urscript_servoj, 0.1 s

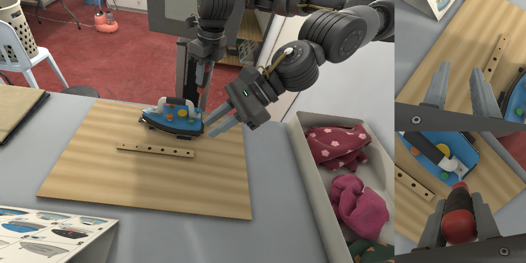R joints 118 -13 -100 98 -69 25 142, 395 91 1024, 0 0 -100, -88 48 0, 29. L joints 104 43 -104 103 -38 10 -88, 606 141 1038, 30 -64 -71, -91 -42 0, 26. Torso joints 714. Camera 917 126 1367, -66 -3 -75, -17 98 11
servoj([2.0630, -0.2243, -1.7528, 1.7129, -1.2032, 0.4348, 2.4763]) # right
rq_move(189) # right
servoj([1.8101, 0.7545, -1.8165, 1.7982, -0.6585, 0.1805, -1.5347]) # left
rq_move(195) # left
set_torso([0.714])

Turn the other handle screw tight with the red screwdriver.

servoj([2.1068, -0.2312, -1.7987, 1.7298, -1.1305, 0.4526, 1.9270]) # right
rq_move(254) # right
